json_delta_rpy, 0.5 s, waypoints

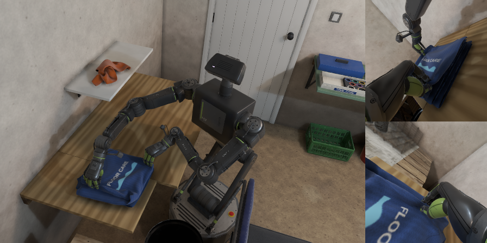R 697 -203 77, 9 5 -99, 89 44 10, 0, tips 16 36 125, 22 52 126, 3 50 126, -12 46 120, -28 49 109. L 409 -160 80, 38 -8 -92, -90 18 -39, 0, tips 15 -37 125, 22 -52 126, 3 -52 126, -13 -48 122, -28 -49 109. Base. Camera 1115 699 1327, -57 -51 -65, -71 70 7

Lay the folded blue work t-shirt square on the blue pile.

{"right": {"position": {"x": 8.1, "y": 4.4, "z": -0.3}, "thumb": {"thumb_x": 5.9, "thumb_y": 47.3, "thumb_z": -28.6}, "index": {"index_x": -4.8, "index_y": -29.3, "index_z": -15.9}, "middle": {"middle_x": 3.2, "middle_y": -14.6, "middle_z": -8.5}, "ring": {"ring_x": 0.4, "ring_y": -3.4, "ring_z": -2.0}, "little": {"little_x": 0.1, "little_y": 0.0, "little_z": 0.0}}, "left": {"position": {"x": -0.3, "y": -0.2, "z": 0.1}, "thumb": {"thumb_x": 6.3, "thumb_y": -45.8, "thumb_z": -27.6}, "index": {"index_x": -3.1, "index_y": 27.0, "index_z": -14.3}, "middle": {"middle_x": 1.8, "middle_y": 13.3, "middle_z": -6.9}, "ring": {"ring_x": 0.2, "ring_y": -0.2, "ring_z": 0.2}, "little": {"little_x": 0.1, "little_y": 0.0, "little_z": 0.0}}, "base": {"forward": 0.2, "left": 0.1, "turn_left": 0.0}}
